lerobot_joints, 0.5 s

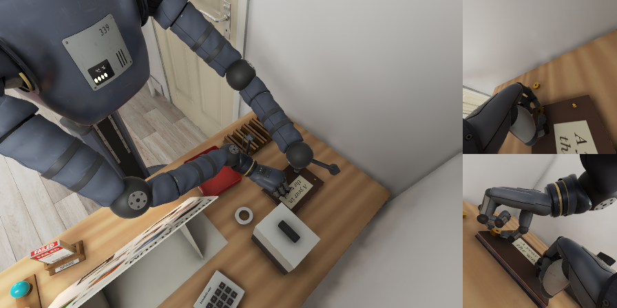R joints 40 -4 -86 62 -32 -63 98, 571 123 21, 52 5 -85, 85 6 52, 0, tips 21 44 80, 16 52 126, 6 44 75, -10 40 66, -22 39 60. L joints 46 15 -55 58 14 -103 123, 583 246 15, 0 0 -100, 4 -100 0, 7, tips 19 -32 106, 18 -63 108, 7 -44 68, -10 -40 61, -21 -40 55. Torso joints 761. Base. Camera 575 -278 743, -25 51 -82, 87 49 3
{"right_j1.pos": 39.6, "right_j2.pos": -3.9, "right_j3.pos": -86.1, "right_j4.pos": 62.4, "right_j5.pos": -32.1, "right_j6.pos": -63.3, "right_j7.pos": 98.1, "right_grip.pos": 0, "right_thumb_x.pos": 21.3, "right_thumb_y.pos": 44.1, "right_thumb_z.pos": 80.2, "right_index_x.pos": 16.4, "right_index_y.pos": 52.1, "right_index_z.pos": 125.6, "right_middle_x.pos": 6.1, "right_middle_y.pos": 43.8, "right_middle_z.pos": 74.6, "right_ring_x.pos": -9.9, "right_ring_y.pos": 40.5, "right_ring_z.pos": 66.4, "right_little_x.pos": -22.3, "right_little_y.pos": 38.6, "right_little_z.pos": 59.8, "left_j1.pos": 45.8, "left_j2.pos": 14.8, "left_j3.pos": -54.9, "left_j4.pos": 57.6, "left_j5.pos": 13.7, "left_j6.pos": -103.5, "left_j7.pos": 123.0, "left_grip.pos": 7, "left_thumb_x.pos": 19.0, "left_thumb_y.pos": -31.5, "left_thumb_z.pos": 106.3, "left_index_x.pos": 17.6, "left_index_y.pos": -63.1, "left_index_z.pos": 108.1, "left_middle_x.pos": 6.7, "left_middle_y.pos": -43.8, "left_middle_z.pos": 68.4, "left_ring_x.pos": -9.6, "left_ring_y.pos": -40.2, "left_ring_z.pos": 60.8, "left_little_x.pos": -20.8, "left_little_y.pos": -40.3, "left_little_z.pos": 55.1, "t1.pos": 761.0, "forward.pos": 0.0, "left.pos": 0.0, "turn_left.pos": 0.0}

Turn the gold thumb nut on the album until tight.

{"right_j1.pos": 39.4, "right_j2.pos": -4.5, "right_j3.pos": -86.3, "right_j4.pos": 59.3, "right_j5.pos": -31.3, "right_j6.pos": -61.7, "right_j7.pos": 98.6, "right_grip.pos": 0, "right_thumb_x.pos": 21.2, "right_thumb_y.pos": 44.6, "right_thumb_z.pos": 80.1, "right_index_x.pos": 15.4, "right_index_y.pos": 48.1, "right_index_z.pos": 123.6, "right_middle_x.pos": 6.4, "right_middle_y.pos": 43.8, "right_middle_z.pos": 74.3, "right_ring_x.pos": -9.9, "right_ring_y.pos": 40.1, "right_ring_z.pos": 66.4, "right_little_x.pos": -22.3, "right_little_y.pos": 38.6, "right_little_z.pos": 59.7, "left_j1.pos": 42.4, "left_j2.pos": 35.1, "left_j3.pos": -66.5, "left_j4.pos": 82.9, "left_j5.pos": 16.2, "left_j6.pos": -73.0, "left_j7.pos": 85.6, "left_grip.pos": 0, "left_thumb_x.pos": 19.2, "left_thumb_y.pos": -49.4, "left_thumb_z.pos": 95.7, "left_index_x.pos": 22.1, "left_index_y.pos": -42.9, "left_index_z.pos": 95.6, "left_middle_x.pos": 6.7, "left_middle_y.pos": -43.8, "left_middle_z.pos": 63.5, "left_ring_x.pos": -9.5, "left_ring_y.pos": -41.2, "left_ring_z.pos": 57.0, "left_little_x.pos": -21.3, "left_little_y.pos": -41.6, "left_little_z.pos": 51.8, "t1.pos": 759.7, "forward.pos": 0.1, "left.pos": 0.0, "turn_left.pos": 0.0}
